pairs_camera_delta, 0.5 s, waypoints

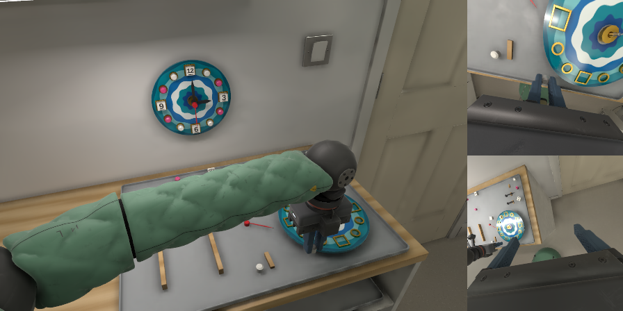R 544 -148 610, -24 61 75, 94 -4 34, 110. L 168 189 636, 2 83 56, 96 -17 23, 14. Camera 583, -2 -82 -57

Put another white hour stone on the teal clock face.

R: position x=-1 y=+0 z=-1 rotation rx=+0.1 ry=+0.0 rz=+0.0 | L: position x=+103 y=-32 z=+42 rotation rx=+0.6 ry=-0.6 rz=-0.3 grip=-14
